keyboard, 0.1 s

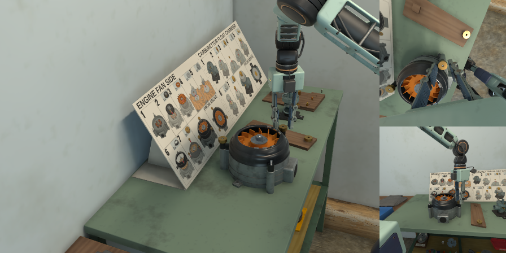R 258 677 1174, 0 100 0, 100 0 6, 35. Base. Camera 807, -3 50 87, 100 6 0

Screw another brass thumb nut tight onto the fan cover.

> q9 z6
